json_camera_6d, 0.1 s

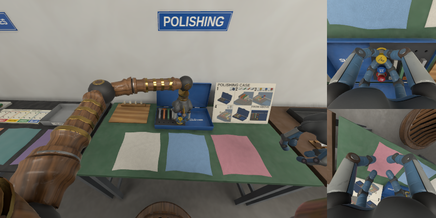R 540 166 437, 0 75 66, -93 -25 29, 50, tips 0 -35 179, 34 0 179, 0 34 179, -34 0 179. L 121 71 786, 0 75 66, -73 45 -51, 27, tips 0 22 179, 23 0 179, 0 -25 179, -24 0 178. Base. Camera 1494, 0 -75 -66
{"right": {"position": [0.540, 0.166, 0.437], "rotation": [-0.379, 0.613, -0.693, -0.925, -0.249, 0.286], "gripper": 0.050, "thumb": [0.000, -0.035, 0.179], "index": [0.034, 0.000, 0.179], "middle": [0.000, 0.034, 0.179], "ring": [-0.034, 0.000, 0.179]}, "left": {"position": [0.121, 0.071, 0.786], "rotation": [0.679, 0.485, -0.551, -0.734, 0.453, -0.506], "gripper": 0.027, "thumb": [0.000, 0.022, 0.179], "index": [0.023, 0.000, 0.179], "middle": [0.000, -0.025, 0.179], "ring": [-0.024, 0.000, 0.178]}, "base": [0.000, 0.000, 0.000]}

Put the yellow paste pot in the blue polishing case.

{"right": {"position": [0.540, 0.166, 0.438], "rotation": [-0.379, 0.613, -0.693, -0.925, -0.249, 0.286], "gripper": 0.050, "thumb": [0.000, -0.035, 0.179], "index": [0.034, 0.000, 0.179], "middle": [0.000, 0.034, 0.179], "ring": [-0.034, 0.000, 0.179]}, "left": {"position": [0.121, 0.073, 0.788], "rotation": [0.679, 0.485, -0.551, -0.734, 0.454, -0.505], "gripper": 0.012, "thumb": [0.000, 0.014, 0.175], "index": [0.010, 0.000, 0.173], "middle": [0.000, -0.012, 0.172], "ring": [-0.013, 0.000, 0.173]}, "base": [0.000, 0.000, 0.000]}
